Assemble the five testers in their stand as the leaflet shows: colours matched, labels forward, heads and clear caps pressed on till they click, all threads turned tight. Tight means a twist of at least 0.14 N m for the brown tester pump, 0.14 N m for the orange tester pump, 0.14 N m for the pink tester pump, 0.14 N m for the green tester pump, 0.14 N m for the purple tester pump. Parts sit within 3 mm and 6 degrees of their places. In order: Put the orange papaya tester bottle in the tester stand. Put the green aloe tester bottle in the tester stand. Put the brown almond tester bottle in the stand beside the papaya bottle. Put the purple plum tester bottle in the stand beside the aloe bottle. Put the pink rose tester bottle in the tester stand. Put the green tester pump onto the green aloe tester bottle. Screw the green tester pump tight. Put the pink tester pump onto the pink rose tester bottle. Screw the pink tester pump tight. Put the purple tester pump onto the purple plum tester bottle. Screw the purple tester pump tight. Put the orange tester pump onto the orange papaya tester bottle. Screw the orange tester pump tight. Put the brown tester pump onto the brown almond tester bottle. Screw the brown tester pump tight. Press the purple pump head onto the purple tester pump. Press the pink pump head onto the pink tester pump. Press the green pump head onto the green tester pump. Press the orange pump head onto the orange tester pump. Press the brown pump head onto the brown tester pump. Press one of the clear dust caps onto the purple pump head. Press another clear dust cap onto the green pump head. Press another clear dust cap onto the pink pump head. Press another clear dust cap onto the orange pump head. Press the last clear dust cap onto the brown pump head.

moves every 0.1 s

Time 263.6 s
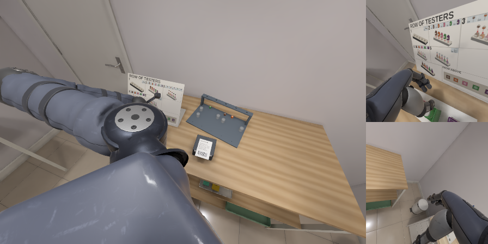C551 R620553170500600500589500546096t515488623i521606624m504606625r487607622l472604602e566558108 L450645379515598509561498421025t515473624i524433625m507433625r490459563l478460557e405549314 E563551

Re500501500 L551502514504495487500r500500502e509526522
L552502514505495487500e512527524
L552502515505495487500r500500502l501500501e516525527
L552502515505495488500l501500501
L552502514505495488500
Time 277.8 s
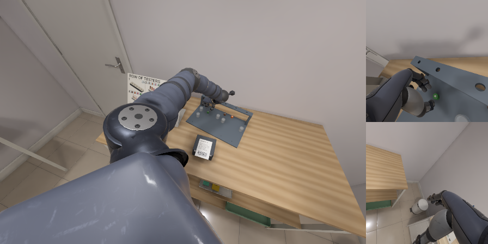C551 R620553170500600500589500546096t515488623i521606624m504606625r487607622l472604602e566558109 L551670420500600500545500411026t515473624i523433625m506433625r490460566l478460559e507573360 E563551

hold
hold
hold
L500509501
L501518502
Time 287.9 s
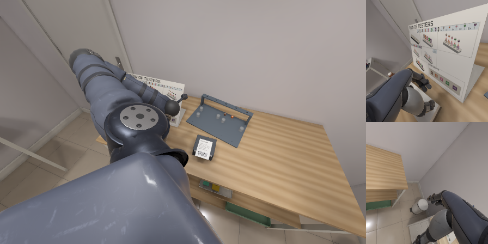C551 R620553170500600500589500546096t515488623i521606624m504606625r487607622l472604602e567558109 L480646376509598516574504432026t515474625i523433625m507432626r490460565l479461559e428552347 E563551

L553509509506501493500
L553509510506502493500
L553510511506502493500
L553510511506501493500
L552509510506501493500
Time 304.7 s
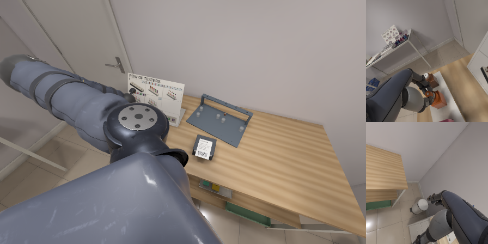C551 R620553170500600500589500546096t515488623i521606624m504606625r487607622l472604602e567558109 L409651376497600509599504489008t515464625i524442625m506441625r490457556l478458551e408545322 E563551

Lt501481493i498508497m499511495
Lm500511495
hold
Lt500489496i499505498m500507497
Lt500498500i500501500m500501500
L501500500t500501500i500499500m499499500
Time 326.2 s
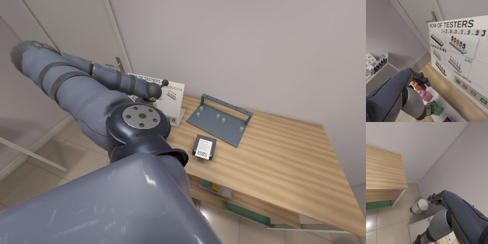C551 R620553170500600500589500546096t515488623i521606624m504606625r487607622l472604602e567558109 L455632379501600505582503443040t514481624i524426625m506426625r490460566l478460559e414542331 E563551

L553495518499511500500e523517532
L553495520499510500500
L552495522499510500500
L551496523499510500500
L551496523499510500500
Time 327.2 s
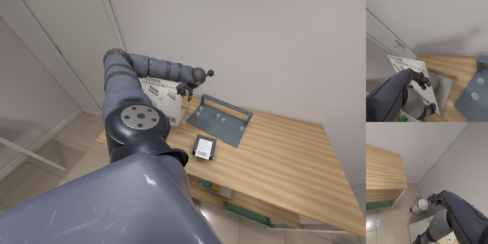C551 R620553170500600500589500546096t515488623i521606624m504606625r487607622l472604602e567558109 L507627401501600501557500418040t514481624i524426625m506426625r490460566l478460559e449557360 E563551

L550504523500509500500e543509515
L544517520500508500500
L534533516501506500500
L520547509501504500500
L509553504
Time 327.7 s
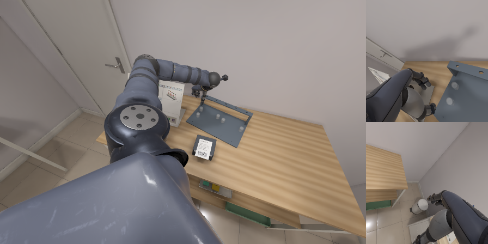C551 R620554170500600500589500546096t515488623i521606624m504606625r487607622l472604602e566558109 L530640411500600500545500411040t514481624i524426625m506426625r490460566l478460559e469564365 E563551

L501557501
L498557500500500500500
L498550500
L499538500
L499524500
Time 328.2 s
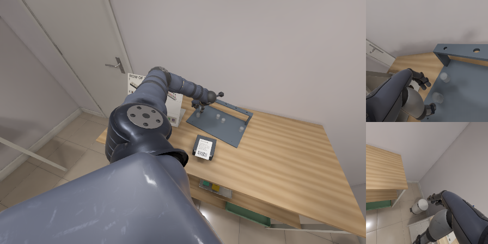C551 R620553170500600500589500546096t515488623i521606624m504606625r487607622l472604602e567558109 L531667412500600499545500411040t514481624i524426625m506426625r490460566l478460559e479575364 E563551

L499510499
hold
hold
hold
hold
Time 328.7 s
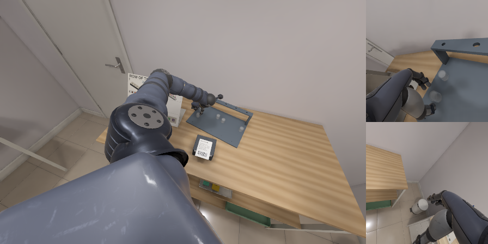C551 R620553170500600500589500546096t515488623i521606624m504606625r487607622l472604602e567558109 L531669412500600500545500411040t514481624i524426625m506426625r490460566l478460559e480576364 E563551

L501508501
L501515501
L501518500
L500516500
L500510500
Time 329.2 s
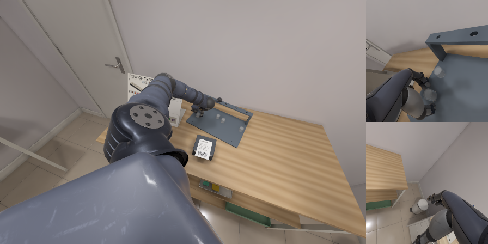C551 R620553170500600500589500546096t515488623i521606624m504606625r487607622l472604602e567558109 L531677412500600500545500411040t514481624i524426625m506426625r490460566l478460559e483580363 E563551

hold
hold
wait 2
L500500500t501496500i500505500m500503500
Lt501495500m500504500
Li500505500
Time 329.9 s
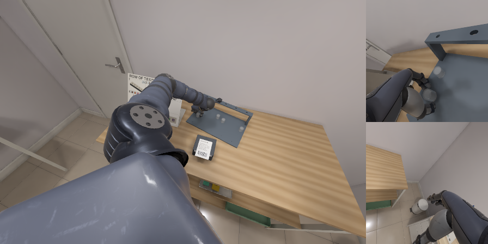C551 R620553170500600500589500546096t515488623i521606624m504606625r487607622l472604602e567558109 L531677412500600500545500411033t515477624i524430625m506429625r490460566l478460559e483580363 E563551

Lt500496500i500506500m500504500
Lt500497500i500505500m500504500
Lt500497500i500506500m500504500
Lt500496500i500506500m500504500
Li500506500m500504500
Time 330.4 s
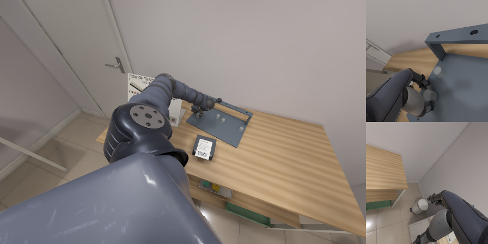C551 R620553170500600500589500546096t515488623i521606624m504606625r487607622l472604602e567558109 L531677412500600500545500411023t515474624i524437626m506435625r490460566l478460559e483580363 E563551

Lt500501500i499501499m500504500
Lt500499500i499502499m500499500
Lt501491498i499505498m500502499
Lt501482496i499509498m500504498r500500497l501500498
L500498500t502478494i498511497m499509497
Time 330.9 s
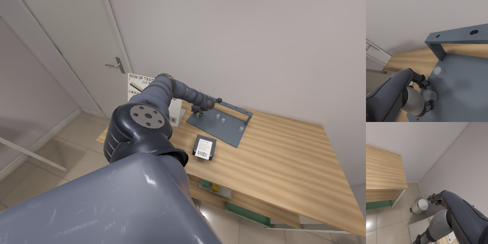C551 R620553170500600500589500546096t515488623i521606624m504606625r487607622l472604602e567558109 L531677412500600500545500411020t515472624i524439626m507436625r490460564l479460558e483580363 E563551

L500489500t502480494i498511497r500500497l501500497
L498476499i498512496m499510496r500500497e490484505
L492464494r500500497l500500498
L485458486500499500500r500500497l500500498
L474464477500498500500
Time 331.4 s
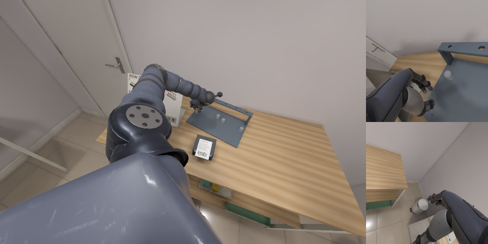C551 R620553170500600500589500546096t515488623i521606624m504606625r487607622l472604602e566558109 L527661408500600500546500411019t515472624i525440626m506436625r491460560l479460555e474572365 E563551

L466475469500498500500t502480494r500499497l500499498
L462486465500498500500
L460491464500498500500
L459493463499497500500r499499498l500499498
L460493463499497500500
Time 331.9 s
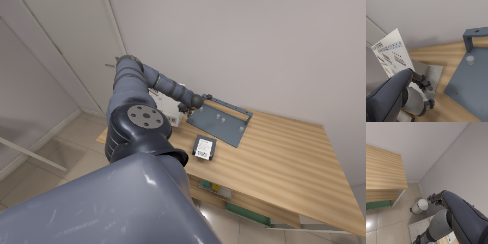C551 R620553170500600500589500546096t515488623i521606624m504606625r487607622l472604602e567558109 L506654389501600501549500413019t515472624i525440625m506436625r490459557l478459552e454562362 E563551

L459492464500497501500
L458492465500497501500r500498499
L458491466499497500500
L457489469499497500500e467481481
L455487473500496500500e467479477
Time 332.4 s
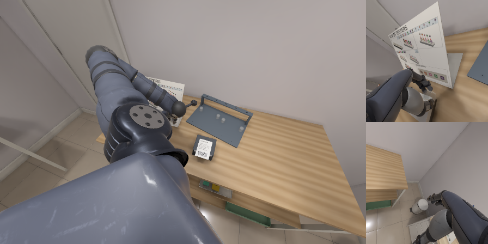C551 R620553170500600500589500546096t515488623i521606624m504606625r487607622l472604602e567558109 L484648371500600501554501416019t515472624i525440625m506436625r490457556l478458551e437552354 E563551

L454485477500495500500
L452482484500494500500
L455482492500493500500
L467494498
L482506500500498501500
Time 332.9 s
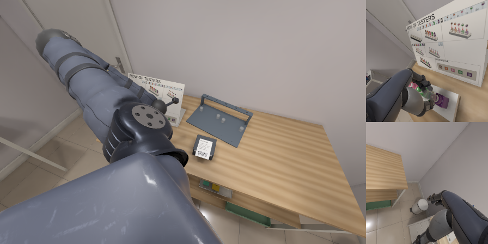C551 R620553170500600500589500546096t515488623i521606624m504606625r487607622l472604602e567558109 L463642366500600502562501421019t515472624i525440625m506436625r490457556l478458551e423538340 E563551

L493508501
L499504501500499500500
hold
hold
hold
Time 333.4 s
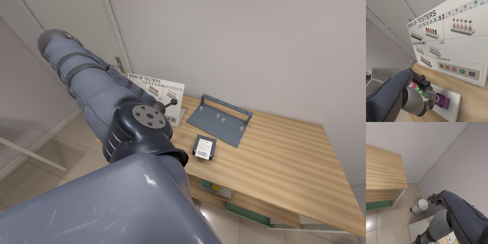C551 R620553170500600500589500546096t515488623i521606624m504606625r487607622l472604602e567558109 L462644366500600502563502422019t515472624i525440625m506436625r490457556l478458551e423538340 E563551

hold
L501504501499500500500
L501507501
L500510501
L499511500
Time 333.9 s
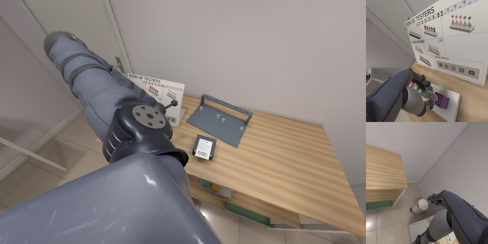C551 R620553170500600500589500546096t515488623i521606624m504606625r487607622l472604602e567558109 L462647366500600501563501422019t515472624i525440625m506436625r490457556l478458551e424539342 E563551

L500510499
L500508500
L500507500
L500507500
L500507500
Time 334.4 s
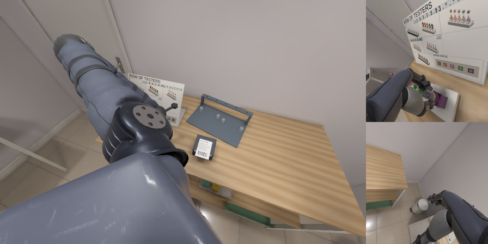C551 R620553170500600500589500546096t515488623i521606624m504606625r487607622l472604602e567558109 L462651366500600501563501422019t515472624i525440625m506436624r490457556l478458551e427542345 E563551

L500508500
L499508500
hold
L499503500e497503498
L500499500
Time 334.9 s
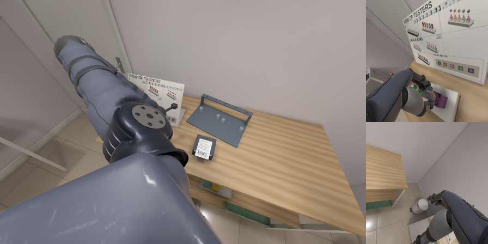C551 R620553170500600500589500546096t515488623i521606624m504606625r487607622l472604602e566558109 L462651366500600501563501422018t514472624i525440625m506436624r490457556l478458551e426542345 E563551

L500497500
L500496500
L500496500
hold
hold
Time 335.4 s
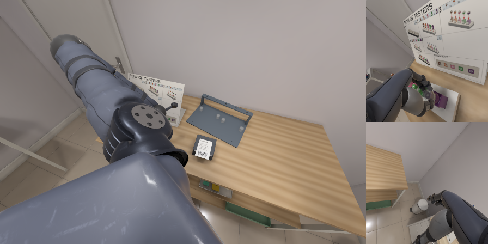C551 R620553170500600500589500546096t515488623i521606624m504606625r487607622l472604602e567558109 L462650366500600501563501422019t514472624i525440625m506436624r490457556l478458551e425542344 E563551

hold
L500503500
L500505500
L500504500
hold
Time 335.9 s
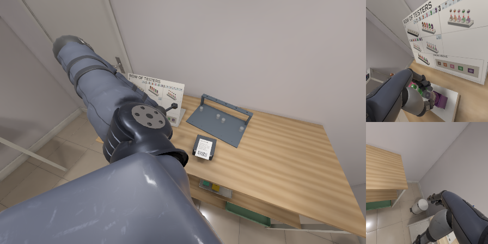C551 R620553170500600500589500546096t515488623i521606624m504606625r487607622l472604602e567558109 L462651366500600501563501422019t514472624i525440625m506436624r490457556l478458551e426542344 E563551

hold
hold
L500501500t503485496i498508498m500507498
L500500500t501495499i499503499m500502499
Lt500501500i500499500m500499500
L500498500t500502500i500498500m500498500
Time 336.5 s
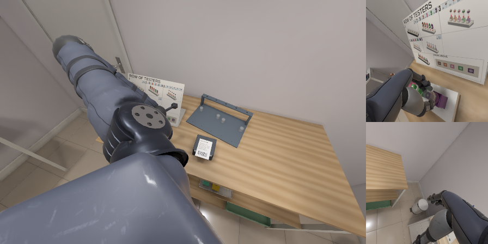C551 R620553170500600500589500546096t515488623i521606624m504606625r487607622l472604602e567558109 L462650366500600501563501422022t514473625i525438626m506435625r490457556l478458551e426542344 E563551

L500488500t500503500i500497500m500497500
L500476500t500504500i500496500m500496500
L501462500t500508500i500488500m500491500r500502504l500501502
L504454501t500506500m500494501r500501504l501502505
L514453504501501499500i499492500r500502507e486486478
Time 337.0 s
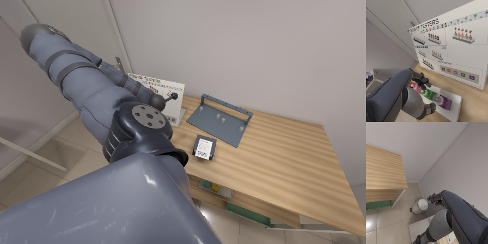C551 R620553170500600500589500546096t515488623i521606624m504606625r487607622l472604602e567558109 L463633366500600501563501422039t514481624i525427626m506426625r490459559l479460555e420534336 E563551

L526461508501502498500m501499500l500501502e493499491
L538477515501503498500t501500500r500500504l500500502e506512512
L545493522501504497500r500500502e518522527
L546501529502504497500r500500502
L543502534502504497500r500500502l500500502
